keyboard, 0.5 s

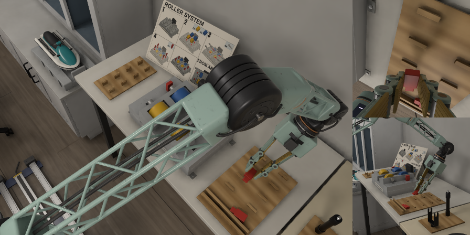R 316 1014 469, -51 82 -25, 76 29 -59, 29. Camera 1092, 2 82 57, 100 -2 0

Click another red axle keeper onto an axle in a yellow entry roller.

> a70 r37 w23 i36 q18 j10 x10
